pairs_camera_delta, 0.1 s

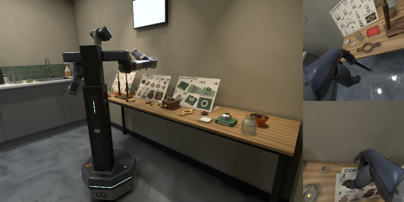R -100 -374 1931, -7 87 49, 93 -12 34, 45, tips 15 6 124, 15 88 125, 6 44 74, -10 41 66, -21 39 59. L -714 -225 1865, 3 96 27, -36 26 -89, 41, tips 14 -18 124, 24 -75 125, 6 -75 125, -10 -40 66, -22 -39 59. Base. Camera 473, -3 -96 -27

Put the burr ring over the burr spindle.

R: position x=+3 y=+1 z=-1 rotation rx=+0.1 ry=-0.1 rz=+0.2 grip=-1 thumb thumb_x=+0 thumb_y=+0 thumb_z=+0 index index_x=+0 index_y=+0 index_z=+0 middle middle_x=+0 middle_y=+0 middle_z=+0 ring ring_x=+0 ring_y=+0 ring_z=+0 little little_x=+0 little_y=+0 little_z=+0 | L: position x=+2 y=-1 z=-1 rotation rx=+0.0 ry=+0.0 rz=+0.3 grip=+1 thumb thumb_x=+0 thumb_y=+0 thumb_z=+0 index index_x=+0 index_y=-1 index_z=+0 middle middle_x=+0 middle_y=-1 middle_z=+0 ring ring_x=+0 ring_y=+0 ring_z=+0 little little_x=+1 little_y=+0 little_z=-1 | base forward=+4 left=+6 turn_left=+0.9
